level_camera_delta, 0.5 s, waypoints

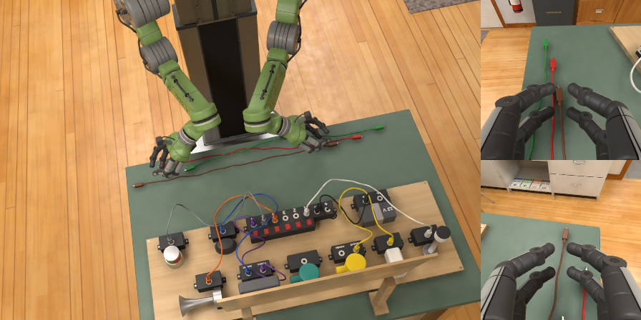R -363 1423 783, -66 71 -27, -37 0 93, 15, tips 18 -15 147, 18 15 146, -18 16 147, -18 -16 147. L 150 1438 882, 79 60 7, 9 1 -100, 15, tips 18 16 147, 18 -15 146, -18 -16 147, -18 16 146. Base. Camera 1496, -7 87 49, 100 8 0

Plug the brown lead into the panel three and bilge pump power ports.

R452523486493513524499t500500500i500500500m500500500r500499500 L531525501502489474500t500500500i500500500m500499500r500500500 B500500500
